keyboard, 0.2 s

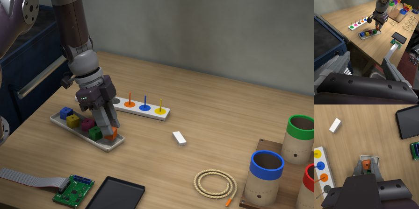R -75 734 1040, 37 91 -17, -40 0 -92, 25. L -455 607 1035, 78 60 17, 24 -2 -97, 94. Camera 782, 3 54 84, 100 -6 0

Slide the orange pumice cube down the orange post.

R> d2 r14 w6 q8 x5
